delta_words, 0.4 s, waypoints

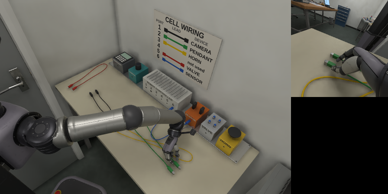R 130 876 425, 31 85 -42, -80 -1 -60, 8, tips 13 25 105, 13 54 106, 5 37 63, -8 34 55. Base. Camera 905, 0 72 69, 100 1 0

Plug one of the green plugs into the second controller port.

R right 4 down 18 near 6 ccw 1 open 1t500500500i499500500m499500499r500500500 B500500500
